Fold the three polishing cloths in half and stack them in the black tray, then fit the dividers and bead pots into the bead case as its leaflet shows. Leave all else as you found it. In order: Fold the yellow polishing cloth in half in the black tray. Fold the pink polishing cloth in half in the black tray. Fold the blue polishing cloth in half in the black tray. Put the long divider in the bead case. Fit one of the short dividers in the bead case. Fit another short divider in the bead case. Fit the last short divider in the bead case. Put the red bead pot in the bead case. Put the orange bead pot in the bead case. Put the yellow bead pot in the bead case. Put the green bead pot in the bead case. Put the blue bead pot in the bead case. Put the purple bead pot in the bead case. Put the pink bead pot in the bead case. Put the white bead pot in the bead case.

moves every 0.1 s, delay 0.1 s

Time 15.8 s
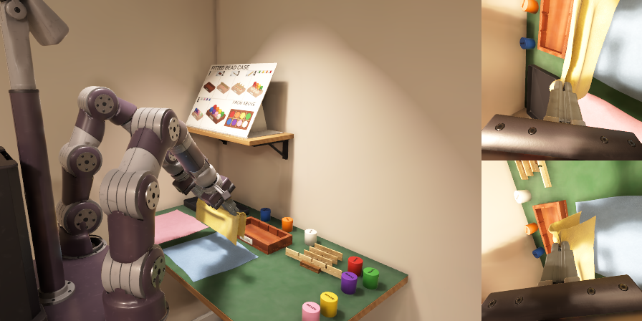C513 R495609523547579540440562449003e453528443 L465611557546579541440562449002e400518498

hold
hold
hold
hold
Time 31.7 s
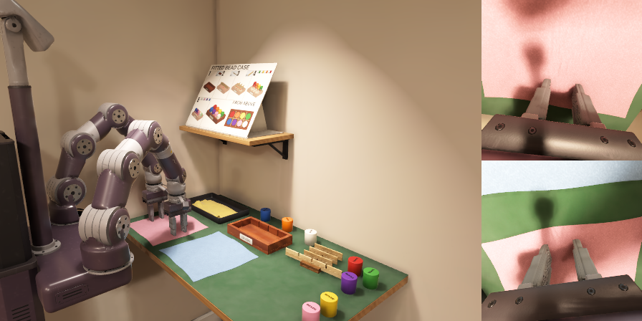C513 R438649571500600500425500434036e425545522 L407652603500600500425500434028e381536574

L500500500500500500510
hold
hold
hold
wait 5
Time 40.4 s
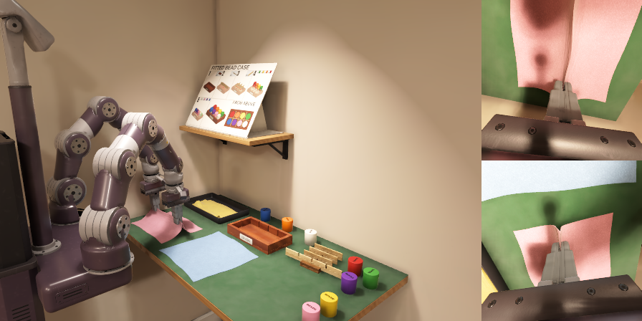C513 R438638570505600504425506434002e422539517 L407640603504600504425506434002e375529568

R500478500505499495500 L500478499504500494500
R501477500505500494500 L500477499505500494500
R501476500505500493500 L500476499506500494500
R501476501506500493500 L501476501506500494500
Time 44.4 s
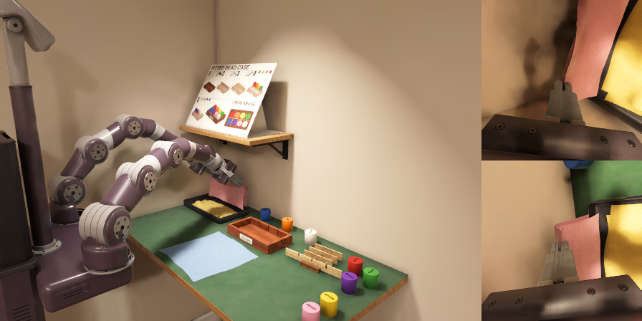C513 R497616624556567548449574456002e438564534 L467619657557567548449574457002e391548584

hold
hold
hold
hold
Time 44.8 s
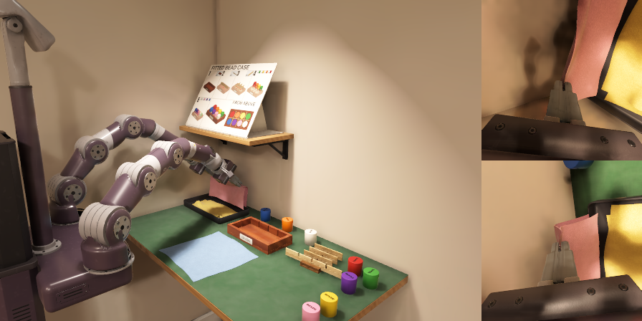C513 R497616624556567548449574456002e438564534 L467618657557567548449574457002e391548584

hold
hold
hold
hold
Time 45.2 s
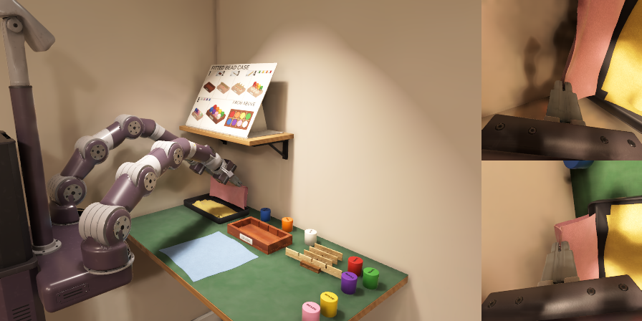C513 R497616624556567548449574456002e438564534 L467618657557567548449574457002e391548584

hold
hold
hold
hold
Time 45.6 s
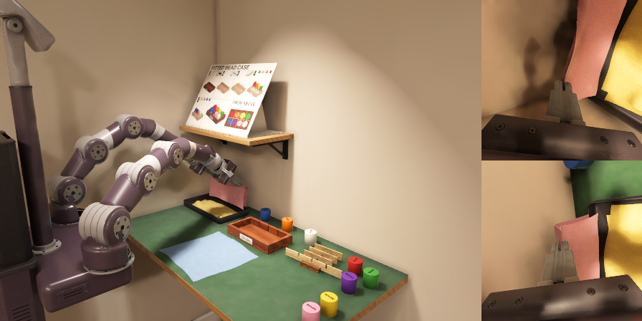C513 R497616624556567548449574456002e438564534 L467618657557567548449574457002e391548584

hold
hold
hold
hold
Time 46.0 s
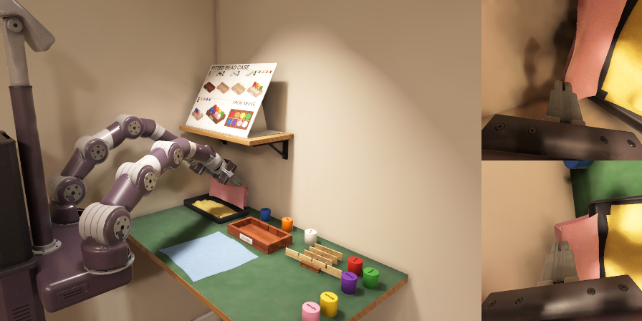C513 R497616624556567548449574456002e438564534 L467618657557567548449574457002e391548584

hold
hold
hold
R498502497 L498502497
R496505495 L496505496500500501500
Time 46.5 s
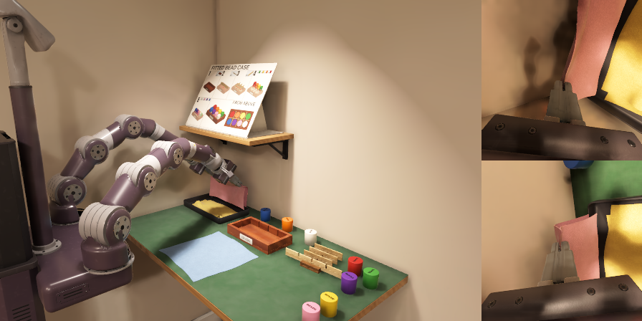C513 R497616624556567548449574456002e438564534 L467619657557567548449574457002e391548584

R494509494500500501500 L495509495499499501500
R494511494499500502500 L494512494498500502500
R494513493498500502500 L493513493498500502500
R493513492498500502500 L492512493498500502500
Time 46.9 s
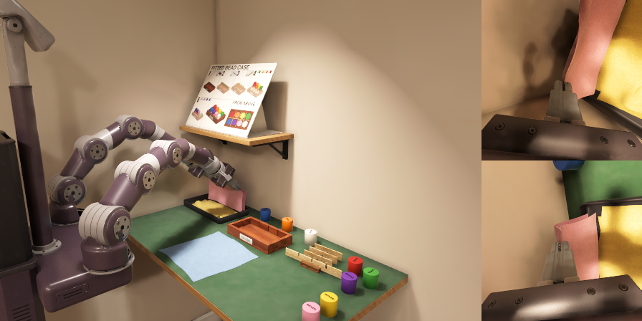C513 R494620622555569547448573456002e437563533 L465623655555569547447572455002e391548584

R491512491498500503500 L491511492498500502500
R490510491498500503500 L491510491498500503500
R490510491498500503500 L490511490498500503500
R490509491498500503500 L489511490498500503500
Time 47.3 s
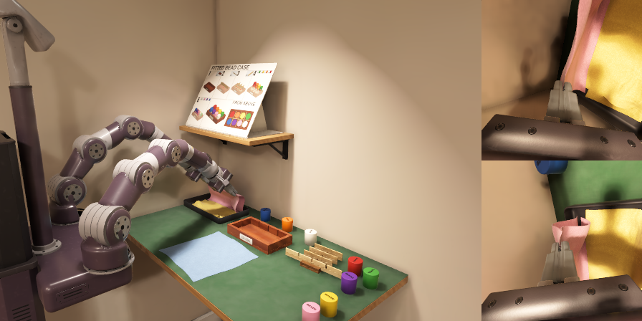C513 R491626619553572545445569453002e436562532 L461628652553572545445569453002e391548583

R489509490497500503500 L489510491498500503500
R489510489497500503500 L489509491497500503500
R489510490497500503500 L489510490497500503500
R489509490497500504500 L489510490497500504500
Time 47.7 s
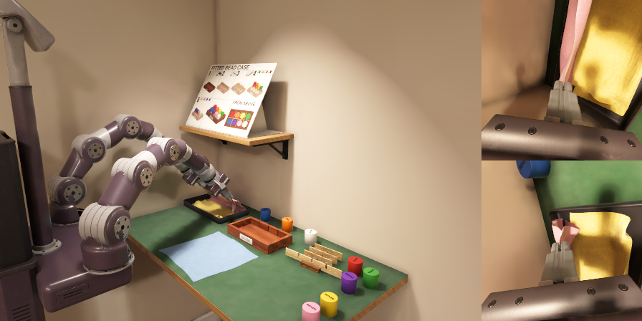C513 R487630615550576542442565451002e435560532 L457632649550576542442565450002e390547583

R489510490497500504500 L489510490497500505500
R490510490496500505500 L489511490496500505500
R490510490495500505500 L489511490496500505500
R490510490495500506500 L489511491495500506500
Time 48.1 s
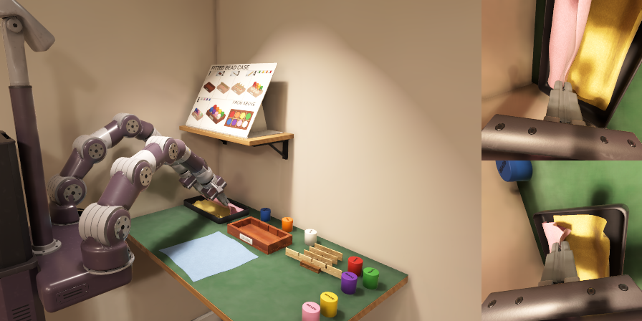C513 R482635612545581538438559447002e434559531 L453637645545581538438558447002e390546583

R489511489495500506500 L489511490495500506500
R489511489495500506500 L489510490495500506500
R489511490495500506500 L489510490495500506500
R490510491496500506500 L489510491495500506500
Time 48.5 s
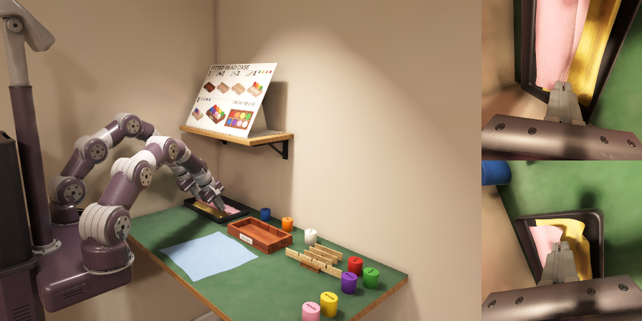C513 R478640608538587532434549443002e434559532 L448642641538587532434549444002e390546583

R492508492497500505500 L492509493496500505500
R495505494497500503500 L494506494498500503500
R497502496498500502500 L497502496499500502500
hold
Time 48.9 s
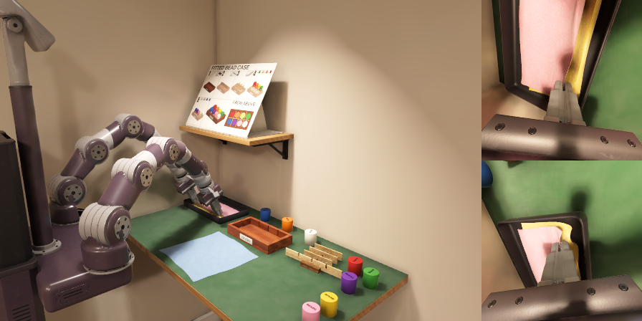C513 R475643606533590527431543441002e434560532 L445646639532590528431543441002e391547584

hold
hold
R500498499500500500512 L500498499500500500512
R501497499500500500517 L501496499500500500517
R501494499 L500494499
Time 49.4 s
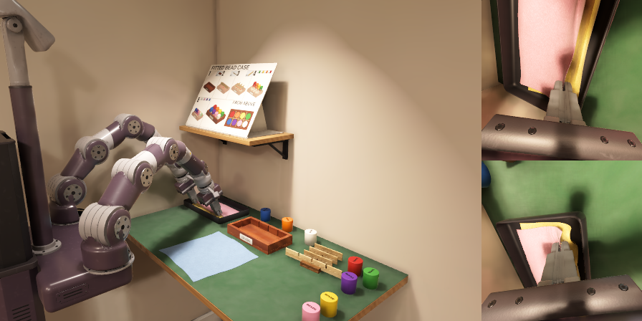C513 R475643605532591527431542441013e435560532 L445646639532591527431542441013e391547584

R500491499499500502503 L499490499499500501503
R497483497498500503500 L497483497497500503500
R494477494496500504504 L495477494496500505504
R491476490496500505500 L492476489496500505500
